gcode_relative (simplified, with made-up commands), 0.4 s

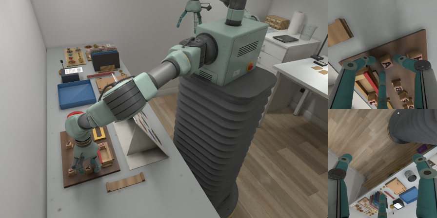R 408 -193 1214, 0 0 -100, 0 100 0, 142, tips 0 -82 147, 71 41 147, -71 41 147. L 159 651 838, 0 0 -100, 17 98 0, 45, tips 0 38 147, 23 -13 147, -23 -13 147. Base. Camera -451 821 1591, 58 -55 -61, -67 -74 4

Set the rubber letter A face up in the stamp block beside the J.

T2 G91 G1 X0.0 Y0.0 Z0.0 A0.0 B0.0 C0.0 S21.1
T2 M100 (thumb) 0.0 -10.9 0.0
T2 M100 (index) -11.6 6.6 1.7
T2 M100 (middle) 12.3 7.2 2.3
